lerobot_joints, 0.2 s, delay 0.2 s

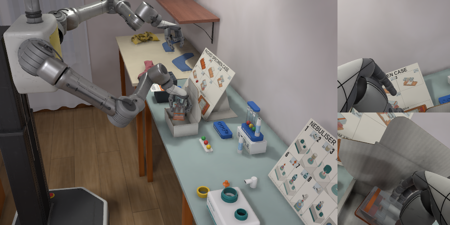R joints 51 16 -61 88 17 -88 81, 683 16 103, -2 2 -100, 98 -18 -2, 50, tips 13 17 134, 25 84 135, 5 84 135, -11 47 60. L joints 81 64 -74 123 45 -73 105, 688 155 389, 22 -24 -95, -95 -26 -16, 15, tips 15 -29 134, 16 -73 135, 7 -47 80, -11 -43 71. Torso joints 797. Base. Camera 410 -1562 965, 12 87 -48, 99 -14 0
{"right_j1.pos": 51.2, "right_j2.pos": 16.2, "right_j3.pos": -61.5, "right_j4.pos": 88.0, "right_j5.pos": 17.1, "right_j6.pos": -88.4, "right_j7.pos": 81.5, "right_grip.pos": 49, "right_thumb_x.pos": 13.1, "right_thumb_y.pos": 17.2, "right_thumb_z.pos": 133.9, "right_index_x.pos": 25.1, "right_index_y.pos": 83.9, "right_index_z.pos": 134.9, "right_middle_x.pos": 5.4, "right_middle_y.pos": 83.8, "right_middle_z.pos": 135.2, "right_ring_x.pos": -10.8, "right_ring_y.pos": 47.0, "right_ring_z.pos": 60.2, "left_j1.pos": 80.9, "left_j2.pos": 64.2, "left_j3.pos": -74.1, "left_j4.pos": 122.9, "left_j5.pos": 45.4, "left_j6.pos": -73.3, "left_j7.pos": 104.9, "left_grip.pos": 14, "left_thumb_x.pos": 14.9, "left_thumb_y.pos": -28.7, "left_thumb_z.pos": 134.4, "left_index_x.pos": 16.2, "left_index_y.pos": -72.7, "left_index_z.pos": 135.5, "left_middle_x.pos": 6.7, "left_middle_y.pos": -46.5, "left_middle_z.pos": 80.0, "left_ring_x.pos": -10.7, "left_ring_y.pos": -43.4, "left_ring_z.pos": 71.1, "t1.pos": 797.0, "forward.pos": 0.0, "left.pos": 0.0, "turn_left.pos": 0.0}

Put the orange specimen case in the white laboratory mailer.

{"right_j1.pos": 49.0, "right_j2.pos": 14.9, "right_j3.pos": -64.6, "right_j4.pos": 81.4, "right_j5.pos": 14.3, "right_j6.pos": -81.0, "right_j7.pos": 83.1, "right_grip.pos": 35, "right_thumb_x.pos": 22.1, "right_thumb_y.pos": 58.2, "right_thumb_z.pos": 121.9, "right_index_x.pos": 23.6, "right_index_y.pos": 63.9, "right_index_z.pos": 131.0, "right_middle_x.pos": 5.2, "right_middle_y.pos": 61.9, "right_middle_z.pos": 128.2, "right_ring_x.pos": -10.8, "right_ring_y.pos": 47.1, "right_ring_z.pos": 60.2, "left_j1.pos": 80.9, "left_j2.pos": 64.2, "left_j3.pos": -74.1, "left_j4.pos": 122.9, "left_j5.pos": 45.4, "left_j6.pos": -73.3, "left_j7.pos": 104.9, "left_grip.pos": 14, "left_thumb_x.pos": 14.6, "left_thumb_y.pos": -29.2, "left_thumb_z.pos": 134.4, "left_index_x.pos": 16.0, "left_index_y.pos": -72.2, "left_index_z.pos": 135.4, "left_middle_x.pos": 6.6, "left_middle_y.pos": -46.7, "left_middle_z.pos": 80.3, "left_ring_x.pos": -10.7, "left_ring_y.pos": -43.0, "left_ring_z.pos": 71.1, "t1.pos": 797.2, "forward.pos": -0.1, "left.pos": 0.1, "turn_left.pos": 0.0}
